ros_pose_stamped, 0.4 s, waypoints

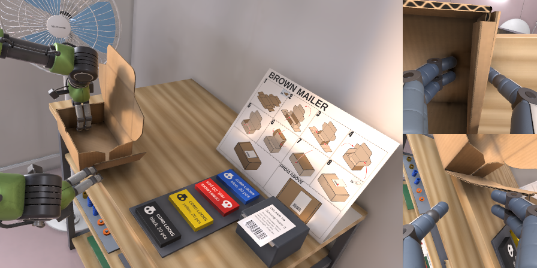R 409 -119 827, 79 46 -39, 57 -34 75, 59, tips 0 -39 145, 12 37 146, -12 38 147. L 538 172 799, 0 -2 -100, 18 98 -2, 37, tips 0 27 146, 12 -26 147, -12 -27 147. Base. Camera 146 -711 1433, 61 57 -56, 74 -65 15
right_pose: {position: {x: 0.4088, y: -0.1192, z: 0.8271}, orientation: {x: 0.616, y: 0.563, z: 0.538, w: 0.117}}
right_gripper: {position: 0.0591}
right_thumb: {thumb_x: 0.0000, thumb_y: -0.0389, thumb_z: 0.1451}
right_index: {index_x: 0.0115, index_y: 0.0369, index_z: 0.1463}
right_middle: {middle_x: -0.0115, middle_y: 0.0376, middle_z: 0.1467}
left_pose: {position: {x: 0.5375, y: 0.1716, z: 0.7992}, orientation: {x: 0.090, y: 0.996, z: -0.008, w: 0.001}}
left_gripper: {position: 0.0367}
left_thumb: {thumb_x: 0.0000, thumb_y: 0.0273, thumb_z: 0.1457}
left_index: {index_x: 0.0115, index_y: -0.0262, index_z: 0.1466}
left_middle: {middle_x: -0.0115, middle_y: -0.0269, middle_z: 0.1466}
base: {forward: 0.0000, left: 0.0000, turn_left: 0.000}

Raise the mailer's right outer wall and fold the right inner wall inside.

right_pose: {position: {x: 0.4372, y: -0.0760, z: 0.8675}, orientation: {x: 0.405, y: 0.715, z: 0.559, w: 0.109}}
right_gripper: {position: 0.0630}
right_thumb: {thumb_x: 0.0000, thumb_y: -0.0399, thumb_z: 0.1461}
right_index: {index_x: 0.0115, index_y: 0.0419, index_z: 0.1473}
right_middle: {middle_x: -0.0115, middle_y: 0.0384, middle_z: 0.1468}
left_pose: {position: {x: 0.5339, y: 0.1725, z: 0.7897}, orientation: {x: 0.087, y: 0.996, z: -0.001, w: 0.000}}
left_gripper: {position: 0.0422}
left_thumb: {thumb_x: 0.0000, thumb_y: 0.0275, thumb_z: 0.1458}
left_index: {index_x: 0.0115, index_y: -0.0308, index_z: 0.1487}
left_middle: {middle_x: -0.0115, middle_y: -0.0319, middle_z: 0.1487}
base: {forward: 0.0000, left: 0.0001, turn_left: 0.000}
